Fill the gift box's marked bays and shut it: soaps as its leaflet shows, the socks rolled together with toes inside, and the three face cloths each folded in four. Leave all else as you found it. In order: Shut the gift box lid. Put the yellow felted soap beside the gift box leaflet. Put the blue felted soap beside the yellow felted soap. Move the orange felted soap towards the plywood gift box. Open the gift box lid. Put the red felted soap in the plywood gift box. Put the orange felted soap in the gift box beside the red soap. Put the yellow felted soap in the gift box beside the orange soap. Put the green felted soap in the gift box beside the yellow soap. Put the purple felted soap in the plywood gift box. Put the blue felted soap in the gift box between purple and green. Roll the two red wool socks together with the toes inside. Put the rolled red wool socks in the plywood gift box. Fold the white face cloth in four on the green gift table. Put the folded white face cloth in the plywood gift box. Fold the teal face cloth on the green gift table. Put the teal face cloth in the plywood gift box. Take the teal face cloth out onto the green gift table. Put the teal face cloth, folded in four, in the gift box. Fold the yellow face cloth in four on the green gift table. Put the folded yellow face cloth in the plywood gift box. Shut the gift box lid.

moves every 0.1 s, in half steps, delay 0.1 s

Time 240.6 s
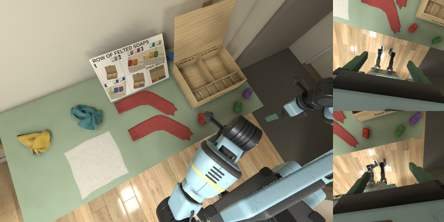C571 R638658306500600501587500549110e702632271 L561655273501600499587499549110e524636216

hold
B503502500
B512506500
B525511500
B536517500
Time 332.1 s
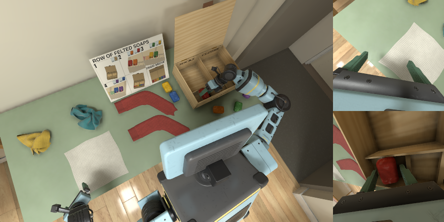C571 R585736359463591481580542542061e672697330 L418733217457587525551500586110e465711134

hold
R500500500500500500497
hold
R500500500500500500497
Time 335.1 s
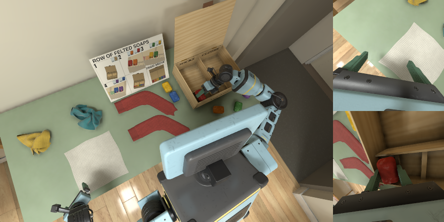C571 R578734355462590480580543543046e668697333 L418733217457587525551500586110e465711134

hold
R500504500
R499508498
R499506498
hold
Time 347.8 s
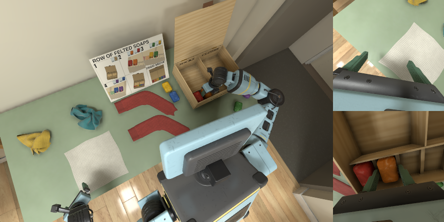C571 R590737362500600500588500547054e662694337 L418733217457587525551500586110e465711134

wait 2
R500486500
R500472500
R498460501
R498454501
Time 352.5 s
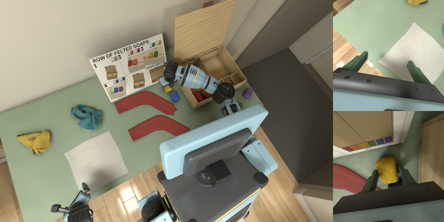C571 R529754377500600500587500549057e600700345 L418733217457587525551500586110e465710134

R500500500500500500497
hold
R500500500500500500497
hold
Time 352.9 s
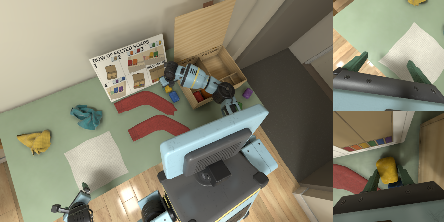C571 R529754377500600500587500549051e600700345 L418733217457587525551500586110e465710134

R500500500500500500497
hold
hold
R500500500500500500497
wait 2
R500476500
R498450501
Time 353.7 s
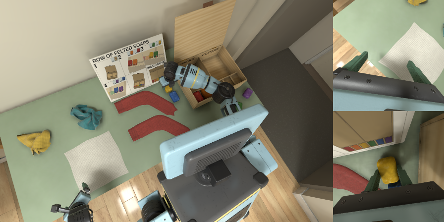C571 R529754377500600500587500549046e600700345 L418733217457587525551500586110e465710134

R498424501500500500497
R499412498
R506408498
R517414499e511450500
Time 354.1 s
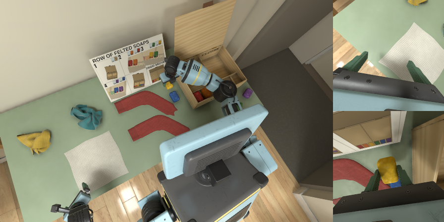C571 R529739377500600500587500549046e599693345 L418733217457587525551500586110e465710134

R542428497
R567444494
R583464496
R589480495
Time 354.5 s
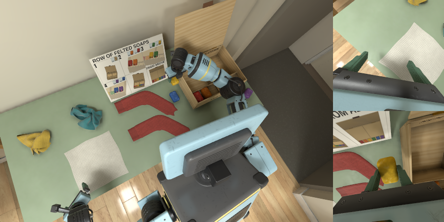C571 R538723375500600500587500549046e608685346 L418733217457587525551500586110e465710134

R592490492
R592494492
R592498492
R592498492e588500491
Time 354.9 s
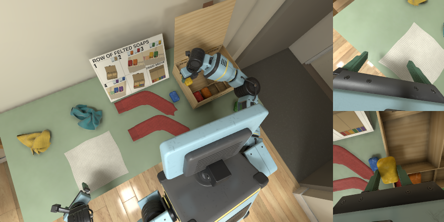C571 R558720374500600501587500549046e628686347 L418733217457587526551500586110e465710134

R592498492
R590496492
R590498492
R593502494
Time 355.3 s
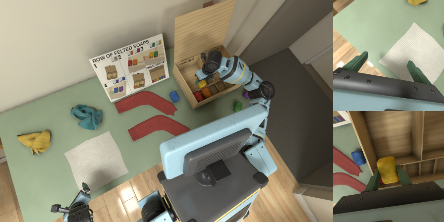C571 R579720371500600501587500549046e647687343 L418733217457587526551500586110e465710134

R590514492497502499500
R582526494
R563528495500502500500
R542522496500502500500
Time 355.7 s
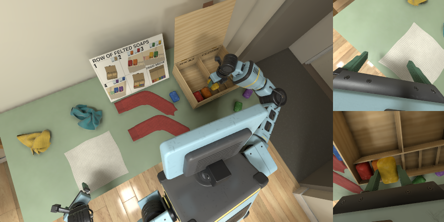C571 R598723370500600500588500548046e664690335 L418733217457587526551500586110e465710134

R519512499
R504504500
hold
hold
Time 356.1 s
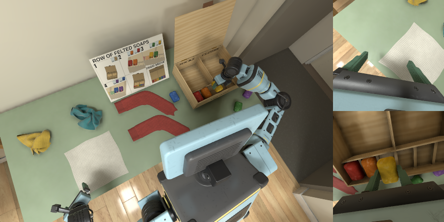C571 R604726369500600500588500547046e669692332 L418733217457587525551500586110e465710134

R500506500
R500516500
R499526498
R499530498
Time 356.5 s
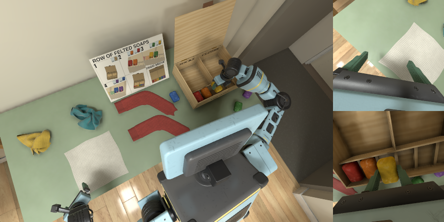C571 R604729369500600500588500547046e669692332 L418733217457587525551500586110e465710134

R500530500e504502498
R502530499e507500495
R501524497
R499516498
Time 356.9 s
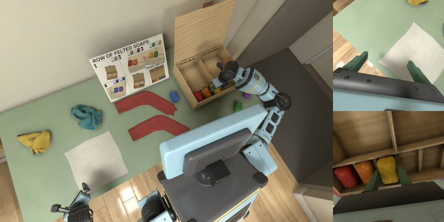C571 R604735369500600500588500547046e670694332 L418732217457586526551500586110e465711134

R500508500
hold
hold
R500500500500500500508
hold
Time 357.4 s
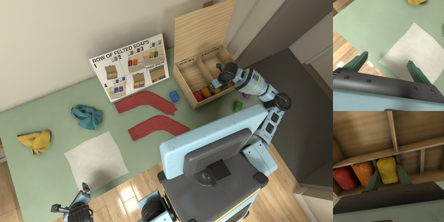C571 R604737369500600500588500547046e670694331 L418733217457587525551500586110e465710134

hold
hold
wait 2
R500486500
R500472500
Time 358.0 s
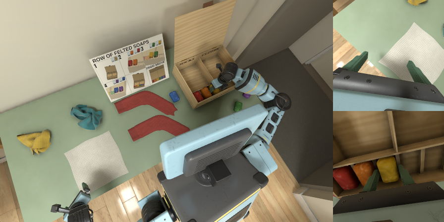C571 R604737369500600500588500547054e670694331 L418733217457587525551500586110e465710134

R500460500
R500452500
R498450501
R502454499500502500500
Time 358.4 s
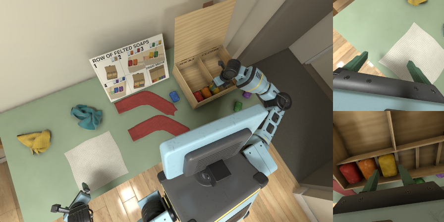C571 R604730369500600500588500547054e670692332 L418733217457587525551500586110e465710134

R517466493500508500500
R532480484500516500500
R549488477500524500500
R562492472499528498500
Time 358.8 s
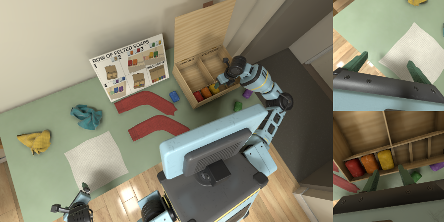C571 R608721367500600500591500541054e671690330 L418733217457587525551500586110e465710134

R566498470499530498500
R564502471500530500500
R565504473500530500500
R565504473500530500500
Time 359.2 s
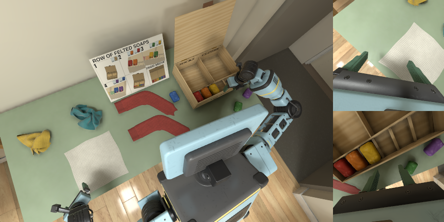C571 R620721361500600500597500523054e682692321 L418733217457587525551500586110e465710134

R563506474500530500500
R561506474500530500500
R559508475499530498500
R556514474497530499500
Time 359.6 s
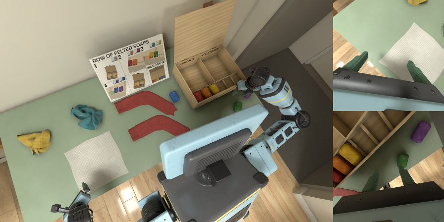C571 R635722354500600501600500497054e692693308 L418733217457587526551500586110e465710134

R554532473498528501500e532514443
R550548475500524500500e529518440
R535546481502518499500
R521536487500512500500
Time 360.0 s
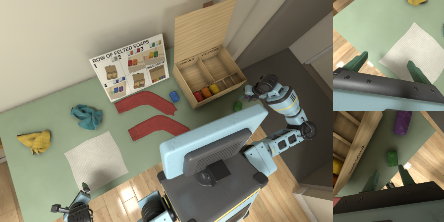C571 R647729348500600500597500475054e698696295 L418733217457587525551500586110e465710134

R508520494
hold
hold
hold
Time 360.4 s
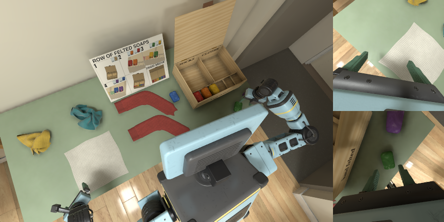C571 R650734346500600500595500470054e700697290 L418733217457587525551500586110e465710134

R500514500500500500512
R500532500
R502548499
R500558500
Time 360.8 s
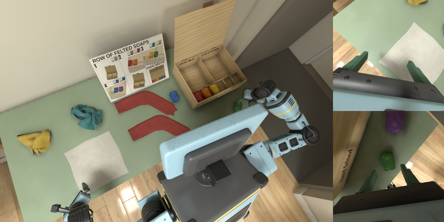C571 R650738347500600500595500470066e700696290 L418733217457587525551500586110e465710134

R499562498
R499558498
R501546497e501506497
R500532500502502499500
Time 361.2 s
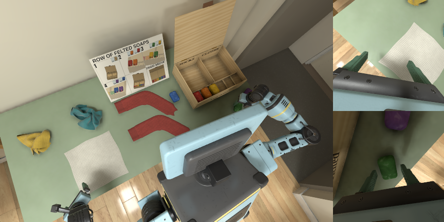C571 R650751346500600500595500470066e701696289 L418733217457587525551500586110e465710134

R500514500
R500504500500500500500
hold
hold
R500500500500500500497
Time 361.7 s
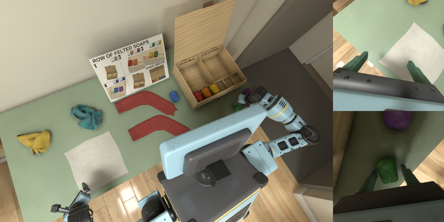C571 R650754346500600500595500470066e701697288 L418733217457587525551500586110e465710134

hold
R500500500500500500497
hold
R500500500500500500497
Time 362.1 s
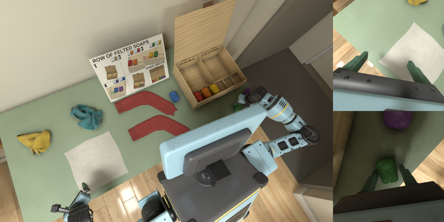C571 R650754346500600500595500470060e701697288 L418733217457587525551500586110e465710134

hold
R500500500500500500497
hold
R500500500500500500497
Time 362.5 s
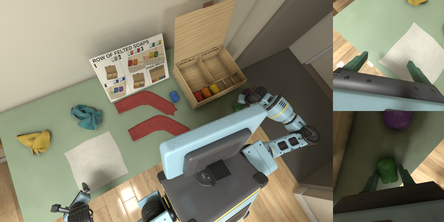C571 R650754346500600500595500470054e701697288 L418733217457587525551500586110e465710134

hold
R500500500500500500497
hold
R500500500500500500497
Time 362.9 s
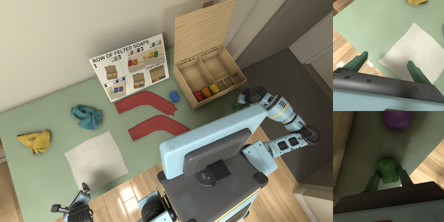C571 R650754346500600500595500470047e701697288 L418733217457587525551500586110e465710134

hold
hold
R500500500500500500497
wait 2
R500476500
R500450500
R498428501
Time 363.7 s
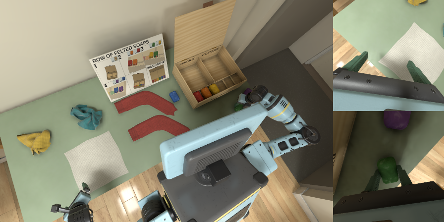C571 R650751346500600500595500470046e701696288 L418733217457587525551500586110e465710134

R498416501
R497416503500494500500e493506520
R495424504499488498500
R490438508498480501500
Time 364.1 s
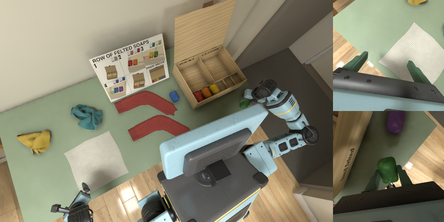C571 R650733347500600500596500473046e700697290 L418733217457587525551500586110e465710134

R484450513498472501500
R476462521500468500500
R472472527500470500500
R467482531500470500500
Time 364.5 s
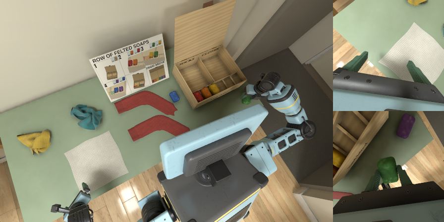C571 R646723350500600500600500493046e697695298 L418733217457587525551500586110e465710134

R460488534500468500500
R451494542500468500500
R444496552500470500500
R439498556500470500500
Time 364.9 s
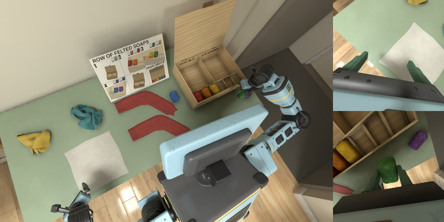C571 R636720359500600499598500517046e691693309 L418733217457587525551500586110e465710134

R437500557500468500500
R439512556502470499500
R443522550503474501500e456494545
R459528537501480502500e469496530
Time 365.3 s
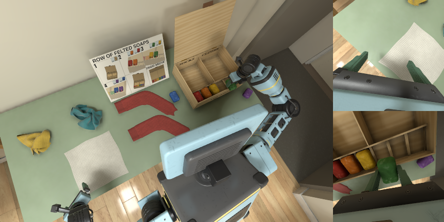C571 R623722372501600499592500540046e679692324 L418733217457587525551500586110e465710134

R475526523500488500500
R489518511
hold
hold
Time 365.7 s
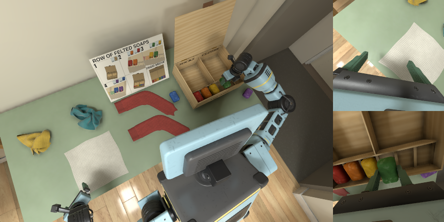C571 R618726376501600499588500547046e674692328 L418733217457587525551500586110e465710134

R499498498
R500500500
R500508500
R500516500
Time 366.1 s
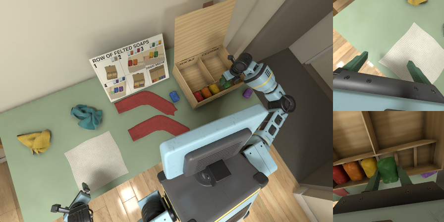C571 R618727376500600500588500547046e674692328 L418733217457587525551500586110e465710134

R500524500
R499530498
R501532497
R502530499
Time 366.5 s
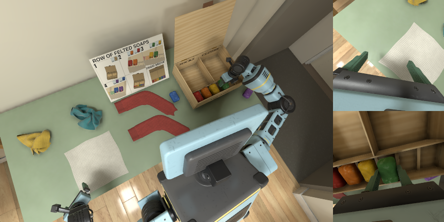C571 R618732376501600499588500547046e675693328 L418733217457587525551500586110e465710134

R500522500
R500516500
hold
hold
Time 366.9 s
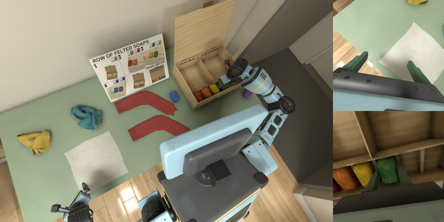C571 R618737376501600499589500547046e676695327 L418733217457587525551500586110e465710134

hold
R500500500501500502508
hold
hold
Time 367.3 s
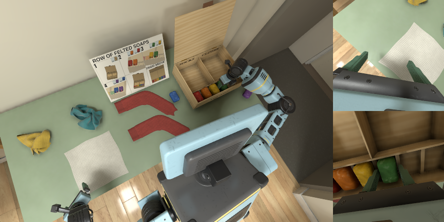C571 R618737376500600500589500547054e676695327 L418733217457587525551500586110e465710134

hold
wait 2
R500486500
R500472500
R498460501
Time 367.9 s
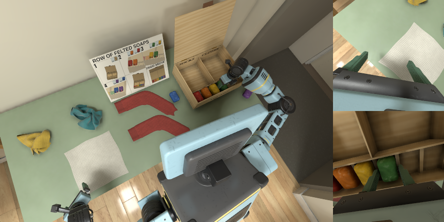C571 R618735376500600500589500547054e676695327 L418733217457587525551500586110e465710134

R498454501
R500452500
R503452501
R515466500499508498500
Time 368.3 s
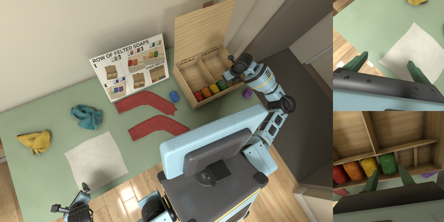C571 R618727376500600500588500547054e674693328 L418733217457587525551500586110e465710134

R532482498499516498500
R549490497500526500500
R559492497500530500500
R561494496500532500500
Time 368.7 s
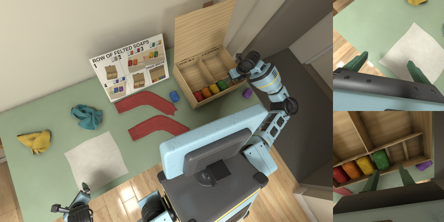C571 R626721376500600500594500533054e677692326 L418733217457587525551500586110e465710134

R559498497502534499500
R559500497502534499500
R557502496500532500500
R557502496499532498500
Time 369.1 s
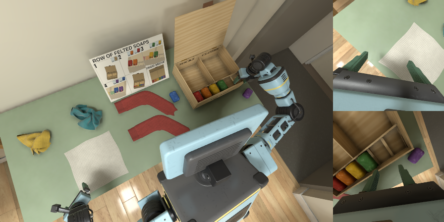C571 R639721374500600500600500508054e684692319 L418733217457587525551500586110e465710134

R557502496499532498500
R555504496500532500500
R555504496500532500500
R553504497500532500500
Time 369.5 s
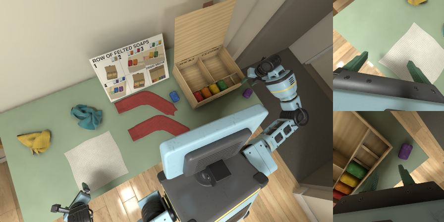C571 R652721373500600500599500483054e689693312 L418733217457587525551500586110e465710134

R551506498500534500500
R548508500500534500500
R545512498501532497500
R543528499501532497500e513508479
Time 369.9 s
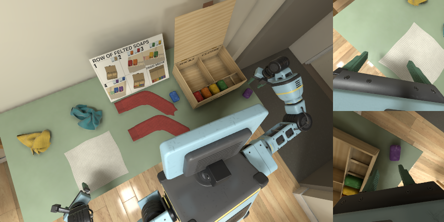C571 R663723373500600500591500458054e693693307 L418733217457587525551500586110e465710134

R539546501500530500500e515510479
R530548500500524500500e513506479
R520538500500518500500e509502485
R509522501e506504493
